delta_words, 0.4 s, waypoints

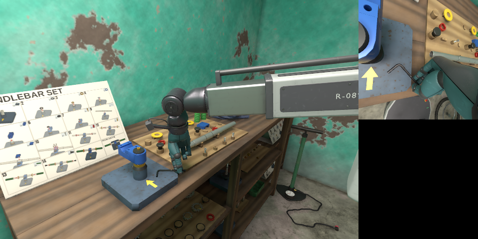R 6 401 588, 20 86 -47, -11 50 86, 5, tips 15 37 122, 23 58 122, 7 56 123, -9 31 78, -18 32 70. Base. Camera 433, 1 36 93, 100 -2 0

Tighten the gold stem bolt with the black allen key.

R close 5t500505498i500497500m500496499r500500498l501500499 B500500500
